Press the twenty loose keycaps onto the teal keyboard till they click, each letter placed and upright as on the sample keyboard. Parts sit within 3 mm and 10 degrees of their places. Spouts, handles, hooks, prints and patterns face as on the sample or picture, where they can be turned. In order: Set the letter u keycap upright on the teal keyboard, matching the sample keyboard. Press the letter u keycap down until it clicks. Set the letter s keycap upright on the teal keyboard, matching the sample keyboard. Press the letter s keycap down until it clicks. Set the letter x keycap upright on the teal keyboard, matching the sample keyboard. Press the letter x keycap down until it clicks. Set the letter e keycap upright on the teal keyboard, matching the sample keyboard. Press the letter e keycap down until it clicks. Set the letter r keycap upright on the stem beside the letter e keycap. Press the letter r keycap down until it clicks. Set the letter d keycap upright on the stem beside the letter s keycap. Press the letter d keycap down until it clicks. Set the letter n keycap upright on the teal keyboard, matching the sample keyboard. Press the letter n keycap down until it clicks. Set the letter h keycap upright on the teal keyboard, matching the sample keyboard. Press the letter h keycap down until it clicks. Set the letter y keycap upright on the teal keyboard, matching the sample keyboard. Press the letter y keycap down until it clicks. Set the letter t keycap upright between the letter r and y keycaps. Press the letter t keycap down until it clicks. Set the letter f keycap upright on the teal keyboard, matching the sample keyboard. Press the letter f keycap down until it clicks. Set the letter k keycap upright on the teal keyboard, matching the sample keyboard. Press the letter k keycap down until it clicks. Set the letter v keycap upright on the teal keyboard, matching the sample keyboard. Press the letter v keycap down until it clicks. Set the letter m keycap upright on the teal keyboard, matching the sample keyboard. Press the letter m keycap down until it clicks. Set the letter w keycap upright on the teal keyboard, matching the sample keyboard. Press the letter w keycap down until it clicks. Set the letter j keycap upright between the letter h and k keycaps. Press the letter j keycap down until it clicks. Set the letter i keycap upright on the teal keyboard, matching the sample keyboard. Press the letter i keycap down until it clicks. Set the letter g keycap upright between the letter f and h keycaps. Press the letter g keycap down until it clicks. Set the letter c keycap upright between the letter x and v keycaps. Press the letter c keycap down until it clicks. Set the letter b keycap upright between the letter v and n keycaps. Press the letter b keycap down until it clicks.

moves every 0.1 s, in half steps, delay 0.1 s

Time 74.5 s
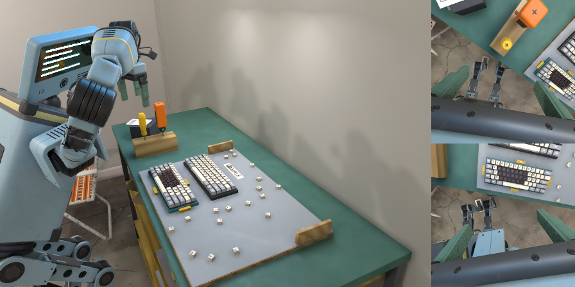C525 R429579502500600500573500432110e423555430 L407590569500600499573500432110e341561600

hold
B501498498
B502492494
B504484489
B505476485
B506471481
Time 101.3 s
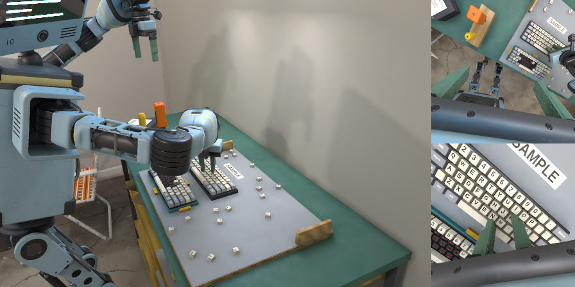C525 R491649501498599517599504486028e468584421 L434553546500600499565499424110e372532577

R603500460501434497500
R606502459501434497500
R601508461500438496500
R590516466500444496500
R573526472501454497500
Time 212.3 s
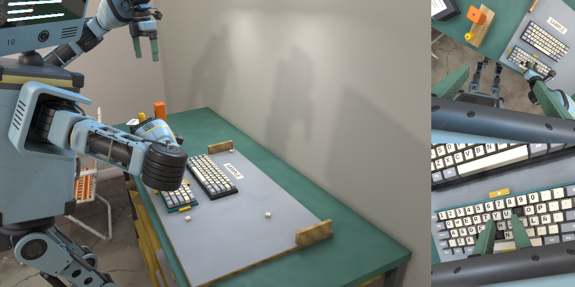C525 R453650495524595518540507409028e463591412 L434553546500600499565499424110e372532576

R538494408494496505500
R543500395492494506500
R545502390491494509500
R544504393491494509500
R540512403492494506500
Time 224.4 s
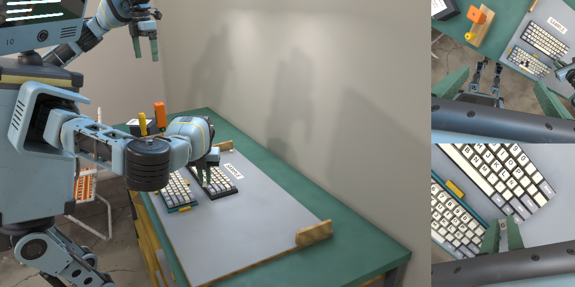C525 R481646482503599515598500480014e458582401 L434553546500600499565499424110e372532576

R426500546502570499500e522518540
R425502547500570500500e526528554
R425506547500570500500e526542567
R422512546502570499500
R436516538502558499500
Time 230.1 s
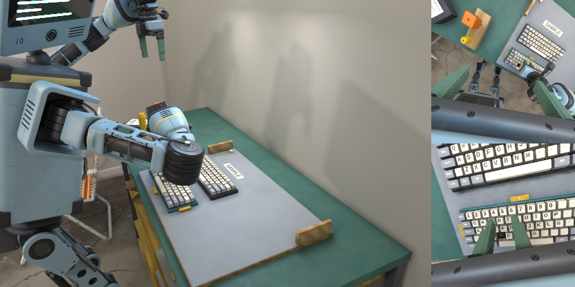C525 R455643506511598515544509411028e473595426 L441553546500600499565499424110e378532577

hold
hold
hold
hold
hold
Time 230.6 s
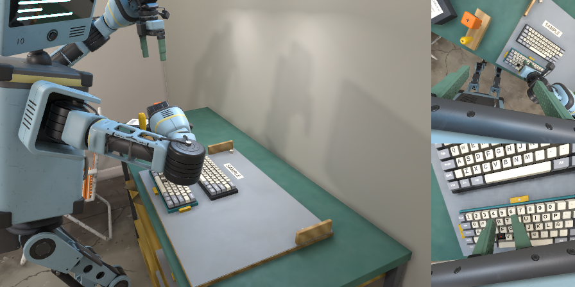C525 R455643506511598515544509411028e474595426 L441553546500600499565499424110e379532577

hold
L500500500
hold
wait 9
R511500510500492500504
R523500522500484500500
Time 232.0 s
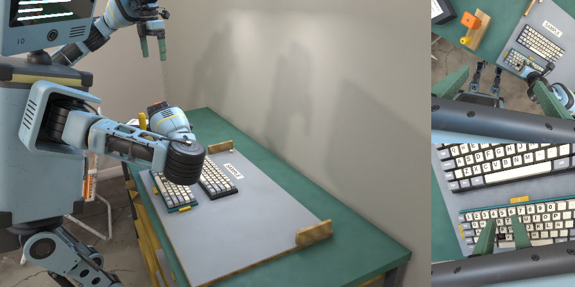C525 R455643506510598515545509411029e474595426 L441553547500600499565499424110e379532577

R540500539497472499500
R556500556497460497500
R570500572497450497500
R576502577497444499500
R582500579498442496500
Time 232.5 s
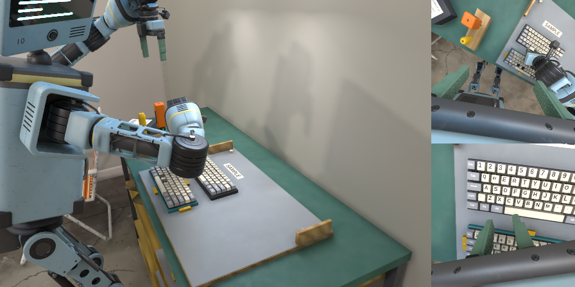C525 R472643523505599516576506436032e477595438 L441553547500600499565499424110e379532577

R582500579498442496500e508488571
R580504580498442496500
R579510578500442496500
R576522576500444496500
R571530569500448496500
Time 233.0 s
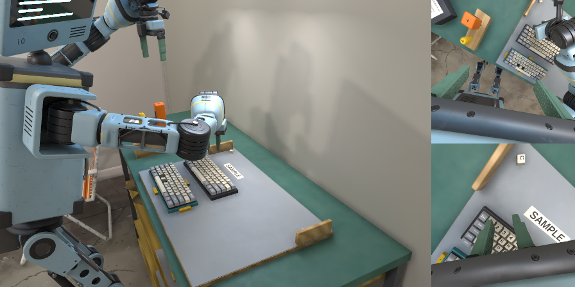C525 R493645542500599516598503479032e478594456 L441553547500600499565499424110e379532577

R562534560501454497500
R555534554501460497500
R547530547502466495500
R536524536502474495500
R526518523501482497500
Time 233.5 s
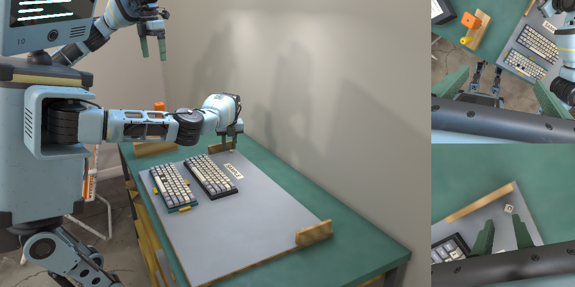C525 R508654556496599516599501517032e472594480 L441553547500600499565499424110e379532577

R512510512
hold
R502500499
hold
R500504500
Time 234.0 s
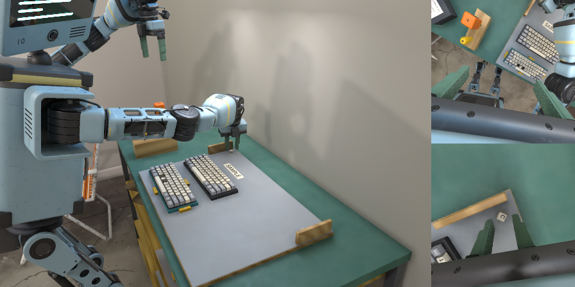C525 R510656558496599516597500523032e468593487 L441553546500600499565499424110e379532577

R498518501500498500500
R498526501
R498516501
hold
hold
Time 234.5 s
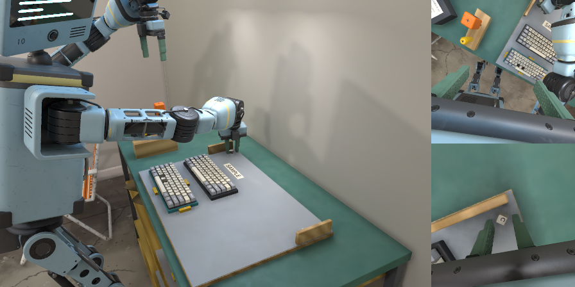C525 R510659558496599516597500524032e467594488 L441553547500600499565499424110e379532577

hold
R500502500500500500486
hold
R500500500
hold
R499500498
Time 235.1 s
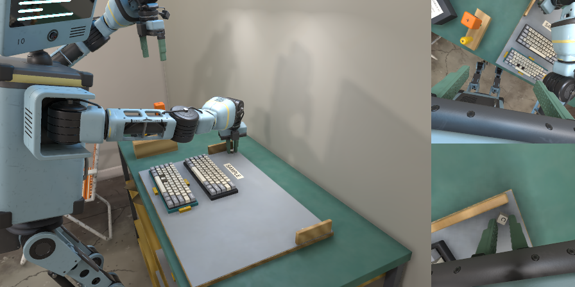C525 R510659558496599516597500524021e467594488 L441553547500600499565499424110e379532577

R502496495
R504496489
R506496480
R506500475
R504504480
